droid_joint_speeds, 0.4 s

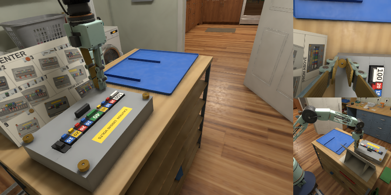R joints 39 47 66 0 67 54, 779 -596 982, 0 0 -100, 100 -5 0, 24. Torso joints 26. Base. Camera 1304 -1033 1312, -46 70 -55, 86 50 -9

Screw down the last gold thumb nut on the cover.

[0.00, 0.00, 0.00, 0.00, 0.00, 1.49, 1.00, 0.000, 0.000, 0.000, 0.000]
